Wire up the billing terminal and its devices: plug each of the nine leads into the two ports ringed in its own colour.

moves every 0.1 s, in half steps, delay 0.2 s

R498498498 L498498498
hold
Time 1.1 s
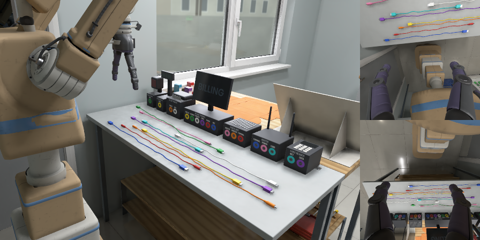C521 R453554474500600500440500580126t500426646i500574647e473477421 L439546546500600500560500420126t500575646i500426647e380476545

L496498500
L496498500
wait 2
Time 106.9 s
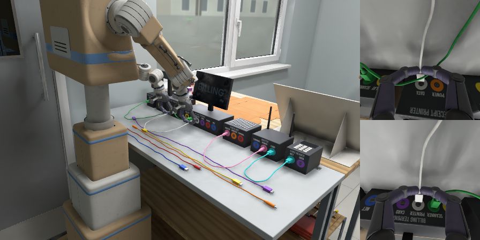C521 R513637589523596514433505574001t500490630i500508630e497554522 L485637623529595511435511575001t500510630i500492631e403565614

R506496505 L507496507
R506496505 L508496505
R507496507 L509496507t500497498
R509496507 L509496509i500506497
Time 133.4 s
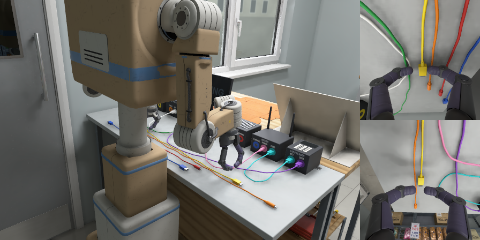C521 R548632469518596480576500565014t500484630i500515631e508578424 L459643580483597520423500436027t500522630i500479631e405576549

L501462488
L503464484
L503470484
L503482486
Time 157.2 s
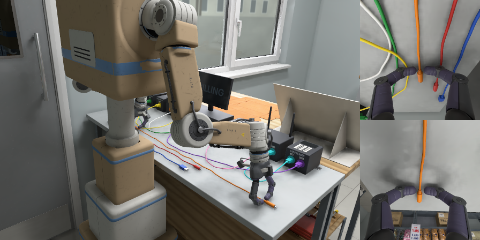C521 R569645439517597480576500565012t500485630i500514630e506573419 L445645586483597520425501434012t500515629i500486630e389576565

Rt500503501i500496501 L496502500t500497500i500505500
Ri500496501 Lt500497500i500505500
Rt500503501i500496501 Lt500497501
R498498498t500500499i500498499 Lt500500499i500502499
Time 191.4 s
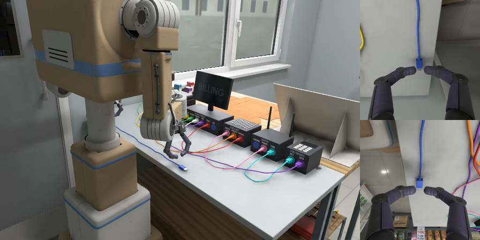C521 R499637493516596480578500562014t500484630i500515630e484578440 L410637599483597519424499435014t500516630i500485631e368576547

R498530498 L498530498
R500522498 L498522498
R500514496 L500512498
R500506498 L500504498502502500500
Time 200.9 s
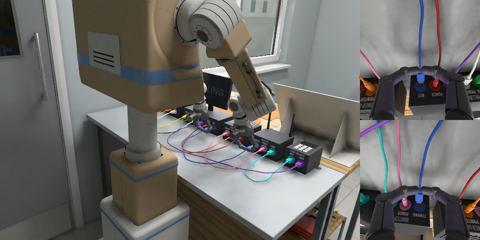C521 R572637514527595513436508576001t500490630i500508631e554561445 L530637563520595522435496576001t500510630i500492631e455564554

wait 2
R498498500 L502496500
R502498504 L506496503502500500500
R505496507500500498500 L508496505
R505496507 L506498505502500502500
R504498504 L508498505
R506498505 L508496505502500500500
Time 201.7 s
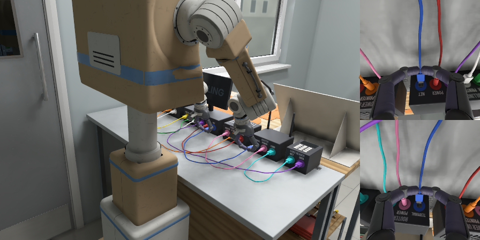C521 R573637516528595513436508576001t500490630i500508631e554560447 L532637564520595523435495576001t500510630i500492631e458563554

R505496507 L508496505
R505496507 L508498505
R507496507 L508496505
R508496505 L505496507
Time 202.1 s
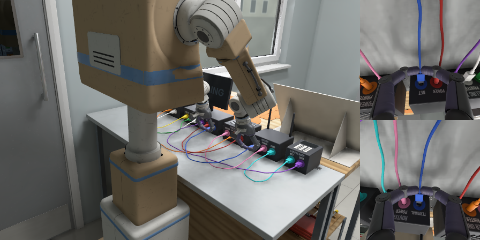C521 R574637517528595513436508576001t500490630i500508631e554559449 L534637565519595524435494576001t500510630i500492631e460562555

R508496505 L505496507
R507496507 L507496507
R507496507500500498500t500503498 L509496507t500497498i500505497
R509496507i500494497 L509496509t500496498i500506497
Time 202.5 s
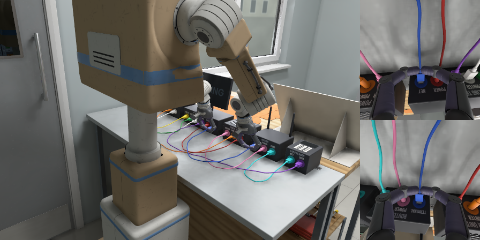C521 R576637519528595513436508576001t500490630i500508631e554557451 L535637567519595524435494576001t500510630i500492631e462560555

R511496509t500504498 L509496509
R511494509i500493496 L511494509t500495498i500507496
R513494511t500505497i500492495 L515494511t500495497i500508495
R498498498i500491495 L498498500i500509495
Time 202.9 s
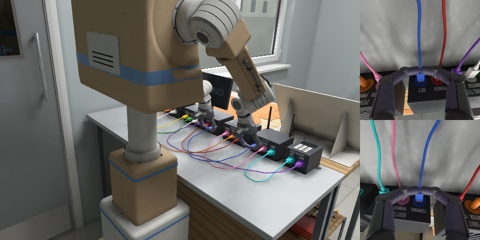C521 R577637520528595513436509576001t500490630i500508631e554556453 L537637568519595524436494576001t500510630i500492631e464559555

hold
R496498496 L494498495
hold
hold
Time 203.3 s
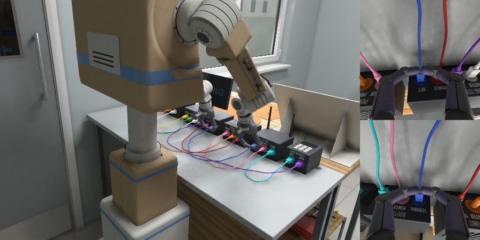C521 R577637520528595513436509576001t500491630i500508631e555557452 L537637568519595524435494576001t500510630i500492630e463560555

hold
R502494500t500504498i500494497 L500496500
R506494505t500502499i500496498 L504494502
R509494507t500503499 L508494505i500507496
R513494509t500503498i500494497 L511494509i500508495
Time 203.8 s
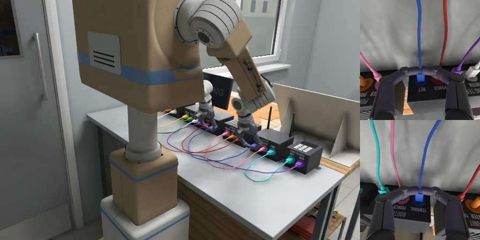C521 R577637520528595513436509576001t500490630i500508631e554556453 L537637568519595524435494576001t500510630i500492631e464559555

R517494512t500504498 L513494511
R517494514i500493496 L515494511
R517494514t500505498i500492496 L515494511
Rt500505497i500491495
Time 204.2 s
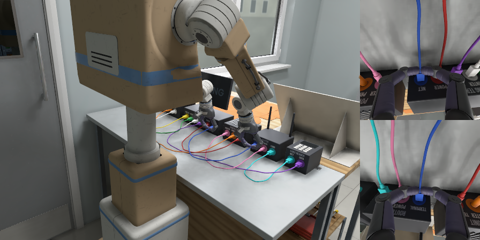C521 R578637521528595513435509576001t500490630i500508631e554555455 L537637568519595524436494576001t500510629i500492630e466558554

hold
hold
R509494507t500505498i500492496 L508494505
R502494500t500504499i500493497 L502494500t500496499i500507497
R496496496i500494497 L496494496i500506497
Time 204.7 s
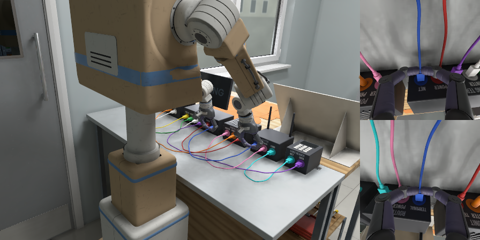C521 R578637521529595513436509576001t500490629i500508630e554555455 L537637568519595524436494576001t500510629i500492630e465558554

R495496493 L493496493
R495496493 Lt500497498i500505497
Rt500503498i500495497
Rt500502499i500496498 Lt500498499i500504498
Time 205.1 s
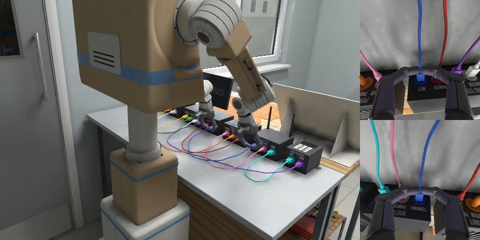C521 R578637520529595513436509576001t500491630i500508631e555556452 L537636568519595524435494576001t500510630i500492631e463560555

hold
Li500503498
R496496496t500498500i500501499 L496496496t500502499i500498499
R494492495t500490500i500510500 L496492496t500510500i500489500
R491476493t500485500i500516500 L493476491t500515500i500483500
R483460488t500486500i500515500 L485458485t500513501
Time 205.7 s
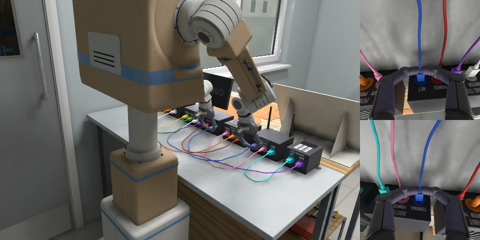C521 R577636520528595513436509576003t500489630i500509631e555557452 L537636568519595524435494576004t500511630i500491630e463560555

R466446477t500492500 L471446471
R451438463 L456440460t500503500
R440448450 L440450450
R437464444e404560473 L433464446
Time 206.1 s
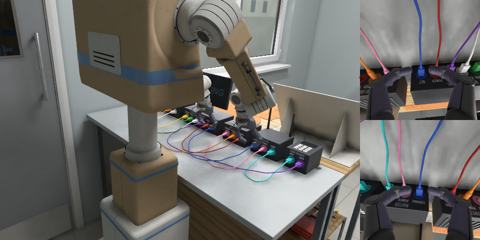C521 R572627516528595514436508576034t500474630i500525631e552562446 L532627563520595524435494576034t500526631i500476630e456566551

R443476446498500500500e396554468 L436476452
R450484451e417536468 L446484459
R463492464e450520475 L463492470
R476496478e472512481 L476496480
